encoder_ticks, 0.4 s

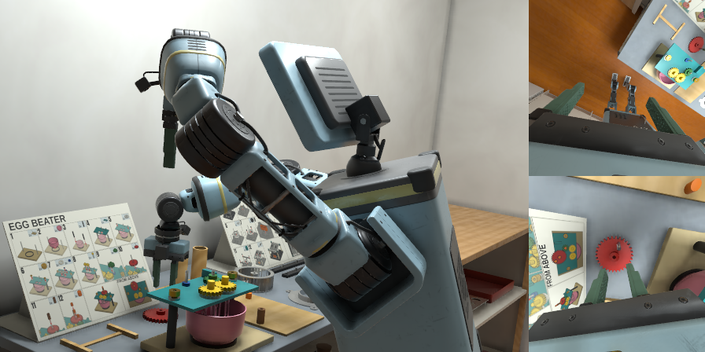R joints 114 35 -115 65 103 -72 115, 606 -309 916, -1 0 -100, -100 -4 1, 34. L joints 152 31 -90 88 -53 112 -116, 407 161 1332, 0 0 -100, 0 -100 0, 110. Torso joints 464. Base. Camera -104 1510 1544, 24 -96 -16, -96 -26 9
3343,2441,744,2788,3225,1226,3359,34,3776,2404,1026,3044,1450,3325,728,110,464,0,0,2048

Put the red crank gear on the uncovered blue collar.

3300,2418,723,2738,3235,1277,3343,34,3777,2404,1027,3044,1451,3326,728,110,463,0,0,2048
